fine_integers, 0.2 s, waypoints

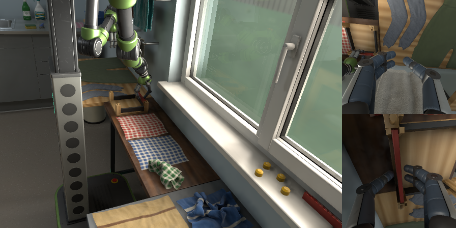R 349 219 69, -13 -1 -99, -99 0 13, 21, tips 0 -20 146, 12 19 146, -12 19 146. L 217 470 337, 0 0 -100, 0 100 0, 16, tips 0 18 146, 12 -15 146, -12 -15 146. Base. Camera -200 -1259 822, 41 78 -48, 91 -41 10
34870,21908,6857,21525,-21497,-1268,2148,0,-1990,14564,1152,1870,14632,-1151,1865,14612,21738,47003,33724,-38,-31409,12,1586,0,1750,14567,1152,-1546,14649,-1151,-1546,14649,0,0,0

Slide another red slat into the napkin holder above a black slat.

34871,21967,9380,21441,-21592,-1402,2152,0,-1982,14568,1151,1883,14627,-1151,1878,14607,21737,47010,33720,-39,-31411,-4,1569,0,1703,14501,1151,-1556,14655,-1152,-1556,14655,2,23,1
